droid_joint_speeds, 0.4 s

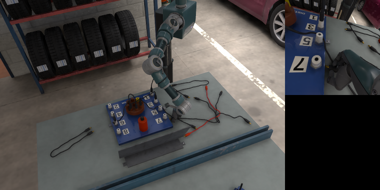R joints 49 75 -95 76 -72 72 57, 267 -475 -21, -16 -28 -95, -52 84 -16, 6, tips 18 32 106, 19 61 104, 6 44 74, -10 40 66, -22 39 60. Torso joints 859. Base. Camera 865 -1444 1283, -48 55 -68, 80 59 -9

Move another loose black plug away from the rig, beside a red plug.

[0.02, 0.04, 0.01, 0.05, -0.01, 0.02, 0.03, 1.00, 0.004, 0.033, -0.017, 0.005, -0.030, -0.017, 0.000, 0.000, -0.011, 0.000, 0.000, -0.009, 0.001, 0.000, -0.006, 0.000, 0.000, 0.000, 0.000]
